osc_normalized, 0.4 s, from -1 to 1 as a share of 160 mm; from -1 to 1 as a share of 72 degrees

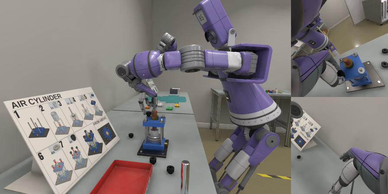R 496 -81 338, 0 0 -100, 100 0 0, 96, tips 15 -12 123, 21 106 124, 4 106 125, -13 107 122. L 508 246 158, 0 0 -100, 100 10 0, 8, tips 16 -31 124, 15 -63 125, 6 -44 72, -10 -40 64. Base. Camera 505 1025 350, 2 -99 -16, -100 -2 0

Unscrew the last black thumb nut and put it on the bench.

[0.000, 0.000, 0.000, 0.000, 0.000, 0.000, -1.00, 0.000, 0.000, 0.000, 0.000, 0.000, 0.000, 0.000, 0.000, 0.000, 0.000, 0.000, 0.000, -0.003, -0.002, -0.004, -0.002, -0.002, 0.316, 1.00, 0.004, -0.008, -0.001, 0.003, 0.009, -0.002, 0.001, -0.002, -0.028, 0.000, -0.001, -0.029, 0.000, 0.000, 0.000]
